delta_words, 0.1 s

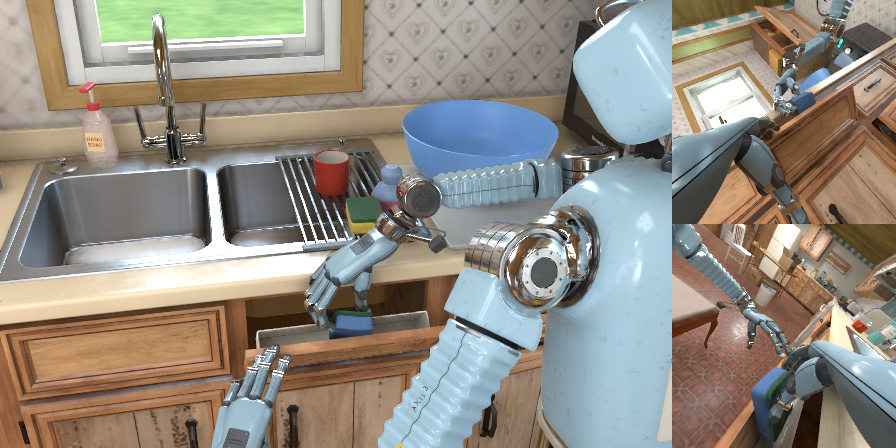R 25 742 994, 14 99 2, -93 14 -35, 48, tips 16 56 128, 25 122 127, 6 120 128, -11 115 122, -28 118 106. L -106 856 865, 15 75 65, -18 66 -73, 108, tips 16 -23 126, 27 -188 108, 2 -201 111, -11 -191 108, -27 -137 106. Camera 1596, 0 49 87, 100 0 0

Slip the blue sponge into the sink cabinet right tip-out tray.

R left 2 down 8 away 6 tipaway 4 cw 1 tipleft 2 close 3t500502500i500498500m500499500r500500500l500500500 L left 1 down 4 away 1 tipnear 2t500500500i500500500m500503503r498502502l500499500
